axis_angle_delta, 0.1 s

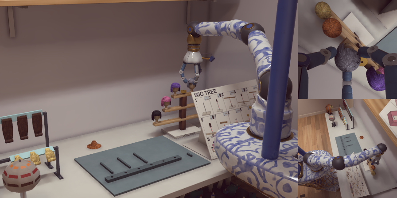R 643 -144 259, 0 1 -100, -20 98 1, 41, tips 0 -29 146, 25 15 147, -25 14 147. Base. Camera -735 1090 747, 78 -55 -30, -58 -82 1

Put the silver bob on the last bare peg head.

position: -0.1 0.0 -0.8; gripper: 2.7; thumb: 0.0 0.5 -0.1; index: -0.6 -0.4 -0.2; middle: 0.6 -0.3 -0.2
base: 0.0 0.0 0.0
